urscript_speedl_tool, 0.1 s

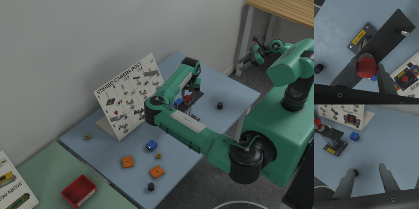R 441 1187 1457, -74 67 5, 6 0 100, 48. L 154 1256 1281, 0 100 0, -99 0 17, 38. Base. Camera 1444, 0 71 70, 100 0 0

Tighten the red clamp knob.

speedl(in_tool([0.000, 0.000, 0.000, 0.00, 0.00, 0.00]), a=5) # right
rq_move(145) # right
speedl(in_tool([0.000, 0.000, 0.000, 0.00, 0.00, -0.05]), a=5) # left
rq_move(138) # left
set_base([0.000, 0.000, 0.00])
